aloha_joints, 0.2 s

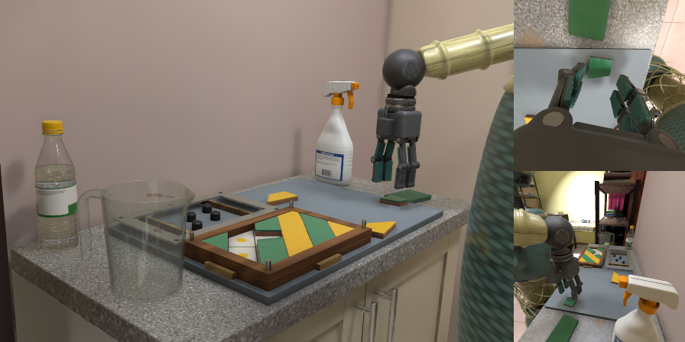R joints 139 50 50 127 -65 -74 -27, 565 -204 77, -1 2 -100, -100 2 1, 54. Torso joints 478. Camera -199 655 339, 81 -54 -23, -54 -84 3
[2.417, 0.880, 0.876, 2.213, -1.134, -1.289, -0.464, 0.48, 0.478]

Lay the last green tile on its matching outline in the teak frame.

[2.393, 0.903, 0.870, 2.214, -1.172, -1.301, -0.618, 0.48, 0.476]
